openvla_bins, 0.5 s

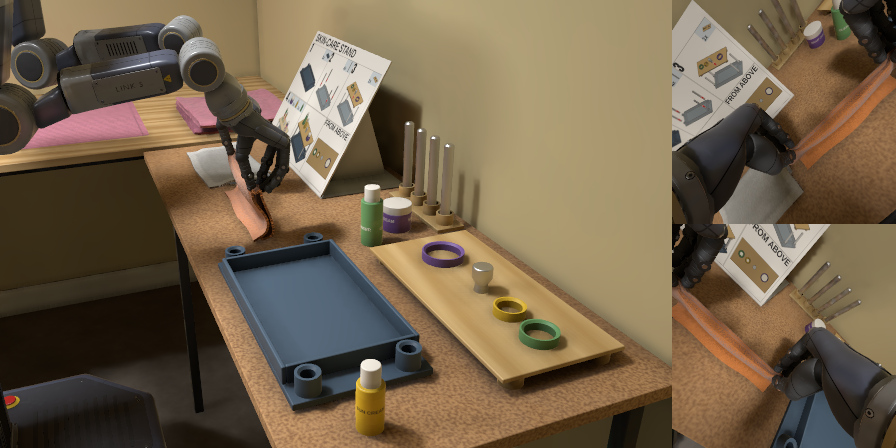R -129 -73 1181, -7 92 37, 86 -13 49, 2, tips 16 29 124, 21 45 124, 4 45 124, -13 47 122, -27 49 109. L -191 -148 1348, -8 91 40, -99 -3 -14, 1, tips 16 -30 124, 21 -46 124, 4 -46 125, -12 -47 122, -28 -49 110. Base. Camera 521, -1 -91 -41

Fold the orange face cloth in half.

167 158 156 117 119 147 0 128 128 128 128 128 128 128 128 128 128 128 128 128 128 128 166 159 156 126 119 148 0 128 128 128 128 128 128 128 128 128 128 128 128 128 128 128 128 128 128
